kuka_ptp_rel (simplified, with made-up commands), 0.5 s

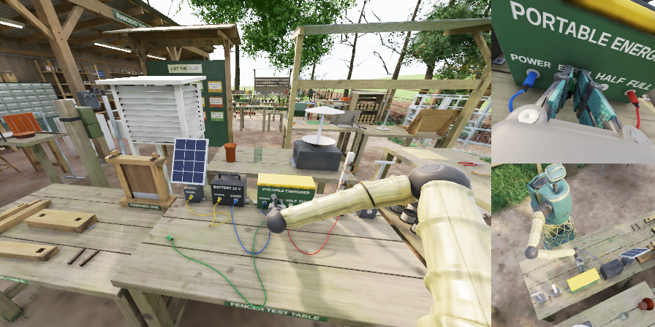R joints 107 48 48 122 15 82 120, 796 -300 73, 86 -36 -37, -39 -92 0, 13. Torso joints 596. Head -10 26. Camera 141 -16 655, 89 -15 -44, -17 -99 0

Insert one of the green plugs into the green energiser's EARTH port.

PTP_REL {A1 -0.01, A2 0.10, A3 -0.04, A4 0.00, A5 -0.13, A6 -0.29, A7 -0.02}
GRIP(28.1)
